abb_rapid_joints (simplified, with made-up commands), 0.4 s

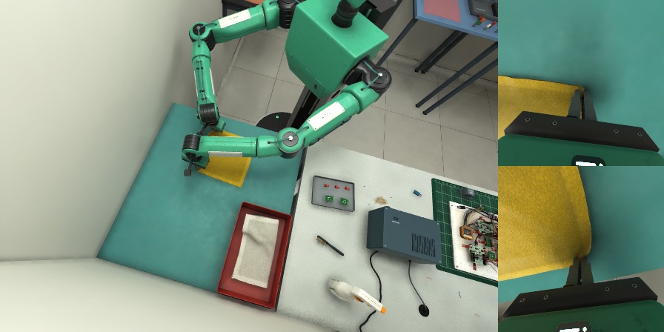R joints 75 26 -90 87 84 -94 33, 574 -113 16, -20 -11 -97, 49 -87 0, 3. L joints 78 0 -89 41 -102 80 72, 760 7 15, 4 2 -100, 50 -87 0, 4. Torso joints 631. Base. Camera 878 399 1020, -29 -23 -93, -79 61 10
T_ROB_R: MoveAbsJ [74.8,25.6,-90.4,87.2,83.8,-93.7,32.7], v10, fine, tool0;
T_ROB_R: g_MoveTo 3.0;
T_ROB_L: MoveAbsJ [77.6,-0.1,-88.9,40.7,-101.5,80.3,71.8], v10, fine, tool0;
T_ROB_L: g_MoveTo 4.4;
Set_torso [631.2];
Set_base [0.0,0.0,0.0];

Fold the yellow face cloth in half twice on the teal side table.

T_ROB_R: MoveAbsJ [74.9,25.1,-90.6,87.5,83.6,-94.0,33.5], v10, fine, tool0;
T_ROB_R: g_MoveTo 2.5;
T_ROB_L: MoveAbsJ [77.5,1.4,-88.8,43.0,-101.5,80.2,72.6], v30, fine, tool0;
T_ROB_L: g_MoveTo 3.0;
